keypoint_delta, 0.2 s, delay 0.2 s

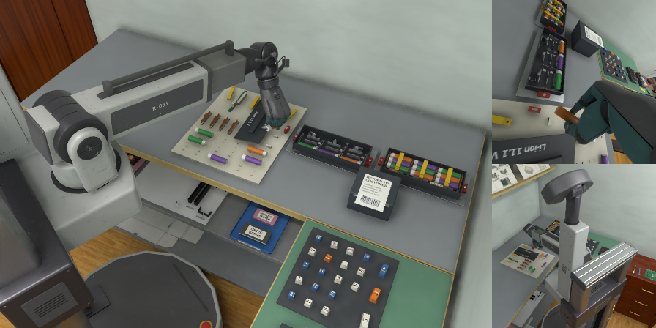R 71 942 1045, -16 98 15, 53 21 -82, 0, tips 15 33 122, 16 61 122, 7 32 71, -8 28 65, -17 31 57. Base. Camera 1030, -2 73 68, 100 2 0

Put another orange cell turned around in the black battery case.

R560501522468497472482499488t502513496i502489497m500500500r500500499l501499501 B500500500
